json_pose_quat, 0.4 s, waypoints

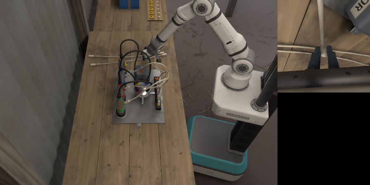R 635 -92 889, 38 -26 -89, 62 78 3, 14. Base. Camera 332 1122 2057, 18 -61 -77, -96 -28 0
{"arm": {"position": [0.635, -0.092, 0.889], "rotation": [0.227, 0.324, 0.916, -0.062], "gripper": 0.014}, "base": [0.000, 0.000, 0.000]}

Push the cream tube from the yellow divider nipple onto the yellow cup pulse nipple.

{"arm": {"position": [0.634, -0.086, 0.961], "rotation": [0.281, 0.381, 0.869, 0.144], "gripper": 0.000}}
